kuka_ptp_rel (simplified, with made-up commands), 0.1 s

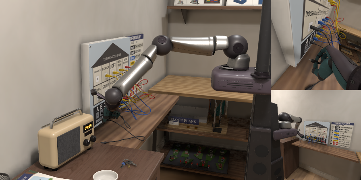R joints -16 90 39 52 86 -82 -14, 655 200 95, 38 -8 -92, 5 -99 11, 1, tips 17 35 106, 19 56 108, 7 46 63, -10 43 55, -22 42 50. Torso joints 865. Base. Camera 32 1565 624, 31 -92 -24, -95 -32 1

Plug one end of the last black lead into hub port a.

PTP_REL {A1 0.57, A2 0.50, A3 -0.26, A4 -1.39, A5 0.08, A6 0.09, A7 -0.83}
GRIP(0.0)
